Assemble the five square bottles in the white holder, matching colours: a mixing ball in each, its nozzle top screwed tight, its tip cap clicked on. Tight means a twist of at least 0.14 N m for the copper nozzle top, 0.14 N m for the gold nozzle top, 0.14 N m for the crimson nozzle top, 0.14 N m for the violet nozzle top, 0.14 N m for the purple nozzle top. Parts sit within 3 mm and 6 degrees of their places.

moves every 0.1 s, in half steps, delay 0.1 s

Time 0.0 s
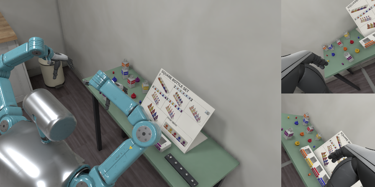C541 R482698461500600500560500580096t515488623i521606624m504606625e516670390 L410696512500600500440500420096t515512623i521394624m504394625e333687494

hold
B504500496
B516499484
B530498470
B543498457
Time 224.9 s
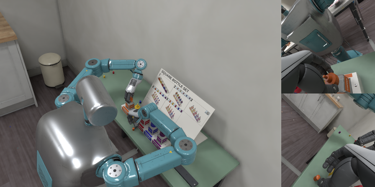C541 R507761480500600500442500581025t515527624i524567625m506566625e560709400 L501747519501600500552500585024t516472624i524433625m506433625e448708541

L500502500502552502500e527458477
L500500500
L502500500500504500500
hold
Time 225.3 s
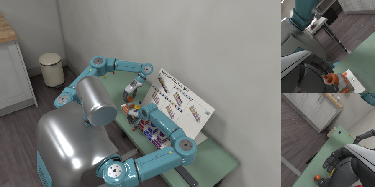C541 R507760479500600500442500581025t515527624i524567625m506566625e560709400 L501747519500600500581500559024t516473624i524433625m506433625e454701537

hold
R500500500 L500502500
Lt500484496i499508498m500508497
Lt500496499i500502499m500502499
L502502500500496500500t500501500i500499500m500499500e498490498
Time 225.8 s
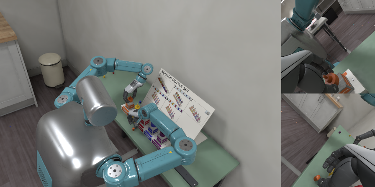C541 R507761480500600500442500581025t515527624i524567625m506566625e560709400 L501747519500600500581500559025t516473624i524433625m506433625e454701537

L502502500500490500500t500501500i500498500m500499500e496486499
L500500500500476500500t500501500i500498500m500498500e488490504
L500500500502442500500t500502500i500498500m500498500
L498502500500412500500t500508500i500493500m500493500
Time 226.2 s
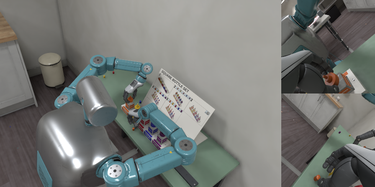C541 R507761480500600500442500581025t515527624i524567625m506566625e560709400 L501747519501600500575500566029t516475624i524430625m506431625e453699537

L498500500500398500500i499492500
L500500500500396500500i500495500e417502528
L500498500500396498500i500499500
L498498500500396498500i500501500e404494518
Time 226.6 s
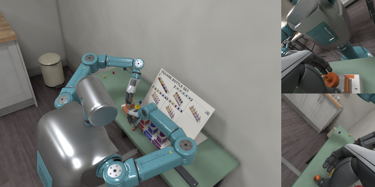C541 R507760480500600500442500581025t515527624i524567625m506566625e560709400 L501748519500600501515499599044t516482624i524423625m506424625e439700543

L498500500498396498500
L500500500498396498500e409494503
L500500500500398500500t499500500
L500498500500400500500e432480491
